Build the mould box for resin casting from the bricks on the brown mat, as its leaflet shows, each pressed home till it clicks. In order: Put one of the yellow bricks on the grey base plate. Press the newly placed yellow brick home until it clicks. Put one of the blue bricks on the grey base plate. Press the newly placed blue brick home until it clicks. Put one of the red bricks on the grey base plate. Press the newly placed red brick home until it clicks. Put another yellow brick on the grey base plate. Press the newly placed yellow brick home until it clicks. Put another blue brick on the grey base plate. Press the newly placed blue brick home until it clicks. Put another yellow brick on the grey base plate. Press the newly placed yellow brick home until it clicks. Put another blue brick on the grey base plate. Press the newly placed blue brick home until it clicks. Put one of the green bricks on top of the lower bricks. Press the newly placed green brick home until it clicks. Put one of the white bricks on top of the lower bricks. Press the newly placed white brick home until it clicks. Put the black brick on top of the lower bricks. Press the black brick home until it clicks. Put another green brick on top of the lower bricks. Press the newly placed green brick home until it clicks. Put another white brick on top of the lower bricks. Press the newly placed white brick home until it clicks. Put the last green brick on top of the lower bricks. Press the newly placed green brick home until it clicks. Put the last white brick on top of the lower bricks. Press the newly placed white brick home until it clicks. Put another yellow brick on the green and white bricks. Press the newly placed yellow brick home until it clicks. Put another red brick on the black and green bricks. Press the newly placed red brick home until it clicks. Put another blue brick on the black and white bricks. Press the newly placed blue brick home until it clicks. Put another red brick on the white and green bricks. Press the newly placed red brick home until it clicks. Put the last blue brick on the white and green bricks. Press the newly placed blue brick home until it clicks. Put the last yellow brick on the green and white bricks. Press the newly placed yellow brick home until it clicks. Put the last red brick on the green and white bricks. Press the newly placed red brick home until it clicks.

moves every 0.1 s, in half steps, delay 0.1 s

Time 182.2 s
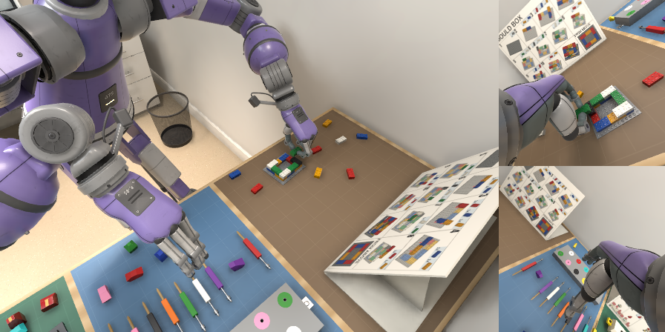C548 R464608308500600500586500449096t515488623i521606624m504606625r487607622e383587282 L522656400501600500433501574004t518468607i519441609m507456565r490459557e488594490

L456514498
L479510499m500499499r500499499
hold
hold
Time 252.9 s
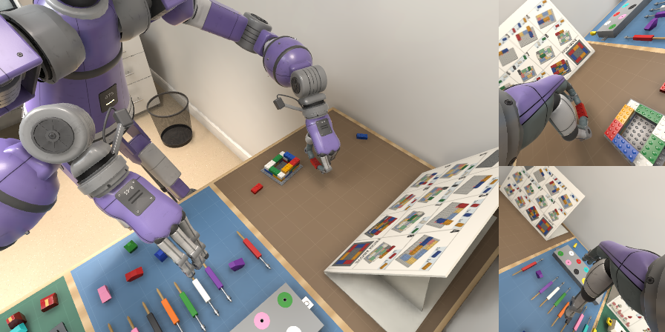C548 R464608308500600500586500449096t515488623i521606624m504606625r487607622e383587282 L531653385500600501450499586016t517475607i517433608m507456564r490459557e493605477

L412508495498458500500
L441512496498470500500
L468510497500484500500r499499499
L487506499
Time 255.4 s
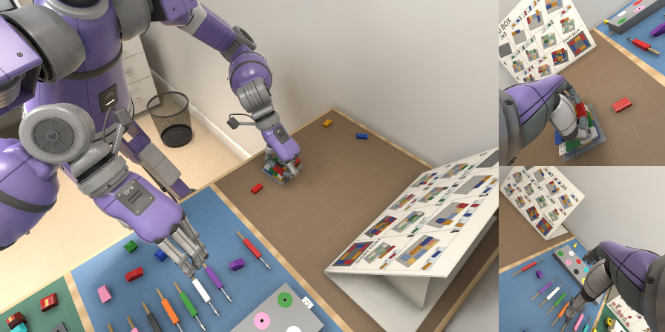C548 R464608308500600500586500449096t515488623i521606624m504606625r487607622e383587282 L514658385500600500427500568016t517475607i518433608m507455563r489457556e485613476

L500506500
L500504500
hold
hold
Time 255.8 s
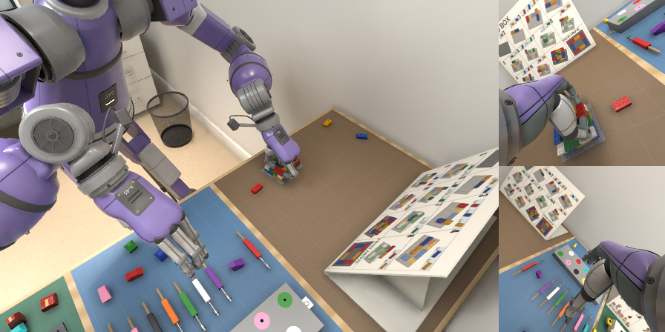C548 R464608308500600500586500449096t515488623i521606624m504606625r487607622e383587282 L514659385500600500427500568016t517475607i518433608m507455563r489457556e484614476

L500498500
L502496500500498500500
L502498500
L500504500
L500508500
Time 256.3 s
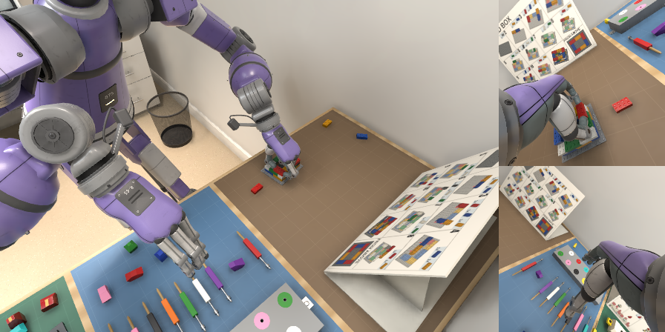C548 R464608308500600500586500449096t515488623i521606624m504606625r487607622e383587282 L515659385500600500426500568016t517475607i518433608m507455563r489457556e484614476

L500506500
L500500500
L500494500
L500492500
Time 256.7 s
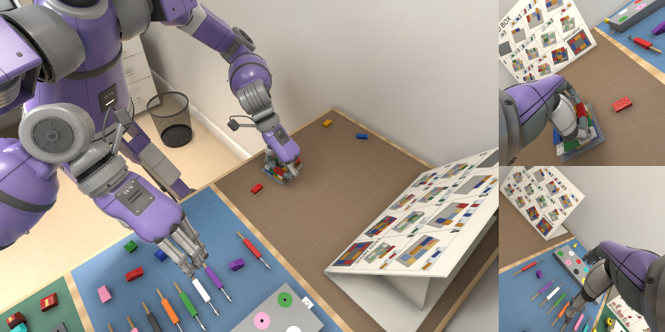C548 R464608308500600500586500449096t515488623i521606624m504606625r487607622e383587282 L514659385500600500426500568016t517475607i518433608m507455563r489457556e484614476

hold
hold
hold
L500504500t500497499i500505499
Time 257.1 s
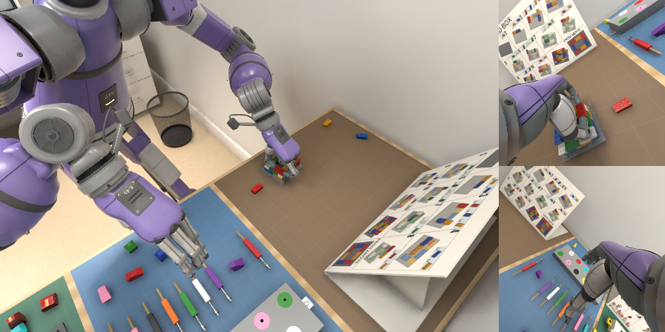C548 R464608308500600500586500449096t515488623i521606624m504606625r487607622e383587282 L514658385500600500427500568016t517475607i518433608m507455563r489457556e484614476

L500508500t499500500i500501500
Lt500501500i500499500
L500498500t500502500i500498500
L500484500t500503500i500498500
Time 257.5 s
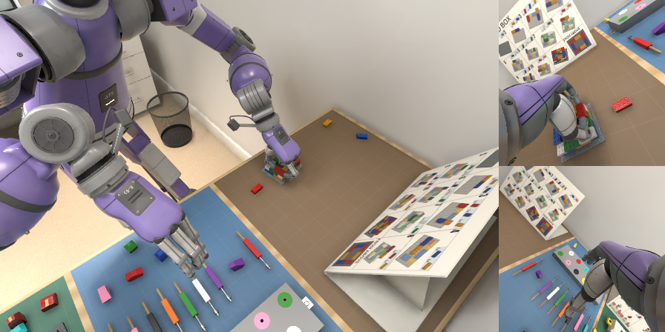C548 R464608308500600500586500449096t515488623i521606624m504606625r487607622e383587282 L514659385500600500426500568018t517476607i517431608m507455563r489457556e484614476

L500474500t500503500i500497499
L500480500i500497500m500501502r500501502
L500492500t500500499i500498500m500501505r500501505
Li499499500m500502507r501502506
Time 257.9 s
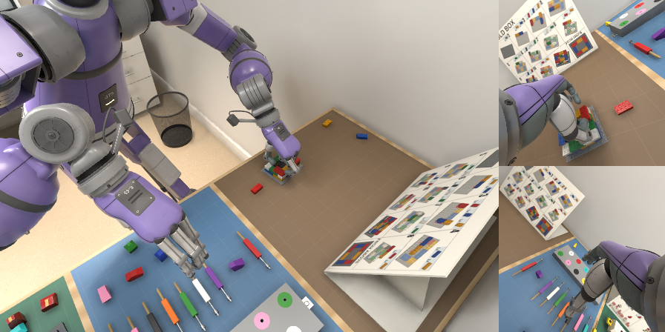C548 R464608308500600500586500449096t515488623i521606624m504606625r487607622e383587282 L514655385500600500426500568022t517479607i517428608m507456565r489458558e485613476

Lm500501507r501502506
Lt500497500i500503499m500500507r500501506
Lt501492500i501509500r500500504
Lt501489500i502511500
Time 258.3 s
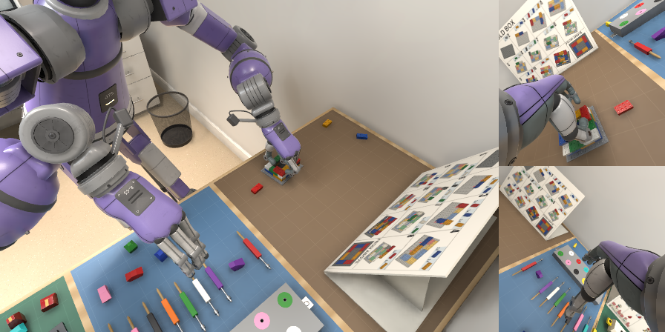C548 R464608308500600500586500449096t515488623i521606624m504606625r487607622e383587282 L514655385500600500426500568017t517476606i517431608m507457574r490460566e485613476

Lt500495500i500500499
Lt500499499i500501498m500500499r500500499
Lt500503500i500503500m499500500r500500501
Lt500499500i500504501r500500501
